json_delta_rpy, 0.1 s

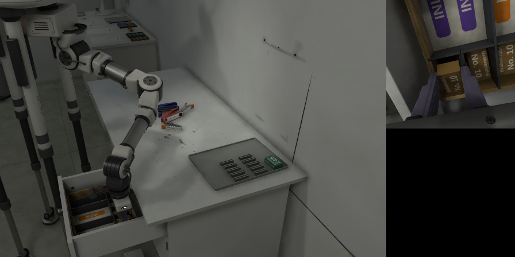R 523 -466 59, 1 0 -100, -47 88 -1, 29. Base. Camera 843 -1331 942, -8 86 -50, 100 9 0

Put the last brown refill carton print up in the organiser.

{"arm": {"position": {"x": 0.0, "y": 0.0, "z": -1.1}, "grip": 0.40}}
